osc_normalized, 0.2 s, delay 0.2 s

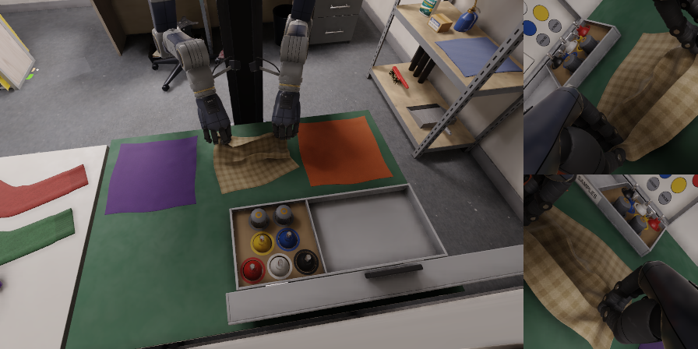R 390 -107 54, 1 -1 -100, 96 28 1, 0, tips 20 52 120, 23 56 127, 8 51 126, -12 47 122, -28 49 109. L 399 60 49, 2 -1 -100, -95 31 -2, 0, tips 15 -31 123, 20 -45 124, 3 -46 125, -12 -47 122, -27 -49 110. Base. Camera 904 -60 638, -53 7 -84, 14 99 -1

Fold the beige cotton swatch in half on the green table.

[0.000, 0.000, 0.000, 0.000, 0.000, 0.000, 1.00, 0.000, 0.000, 0.000, 0.000, 0.000, 0.000, 0.000, 0.000, 0.000, 0.000, 0.000, 0.000, 0.000, 0.000, 0.000, -0.002, 0.000, 0.002, 0.000, 0.000, 0.000, 0.99, 0.000, 0.000, 0.000, 0.000, 0.000, 0.000, 0.000, 0.000, 0.000, 0.000, 0.000, 0.000, 0.000, 0.000, 0.000, 0.000, 0.000, 0.000]
